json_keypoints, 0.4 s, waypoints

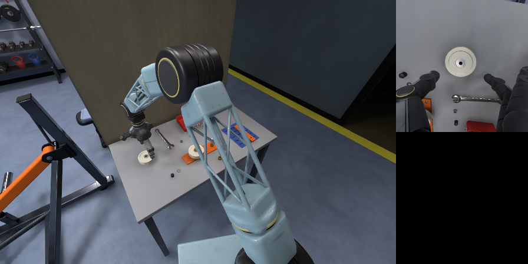R 680 381 78, 0 -1 -100, 87 49 0, 103, tips 0 -64 176, 30 124 158, 0 62 178, -30 124 157. Camera 21 192 788, 72 -11 -69, -15 -99 0
{"arm": {"points": [679.3, 381.2, 198.3, 625.9, 350.6, 78.3, 733.4, 410.6, 78.3], "thumb": [0.0, -64.2, 175.9], "index": [30.3, 124.2, 157.5], "middle": [0.0, 62.3, 177.7], "ring": [-30.3, 124.4, 157.2]}}

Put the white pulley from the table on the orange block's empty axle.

{"arm": {"points": [669.4, 392.7, 197.3, 612.7, 365.6, 77.8, 724.3, 418.9, 76.8], "thumb": [0.0, -64.6, 175.9], "index": [30.3, 124.6, 157.4], "middle": [0.0, 62.7, 177.6], "ring": [-30.3, 124.8, 157.5]}}
